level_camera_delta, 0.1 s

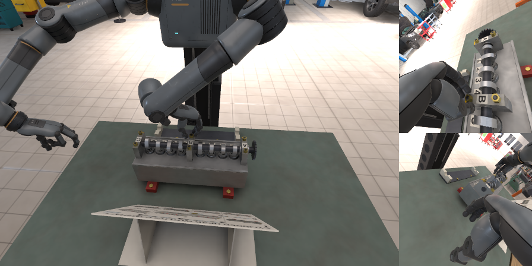R -504 519 488, 0 100 -1, 97 0 25, 72, tips 17 2 124, 28 91 125, 6 91 125, -13 40 67. L -41 509 527, 1 100 0, -90 1 -44, 19, tips 17 -29 124, 25 -64 124, 6 -64 125, -13 -40 66. Base. Camera 704, -1 69 72, 100 2 0

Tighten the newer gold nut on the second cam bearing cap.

R500500500500500500499t500500500i500500500m500500500r500500500 L500500499500501500499t500500500i500500500m500500500r500500500 B500500500
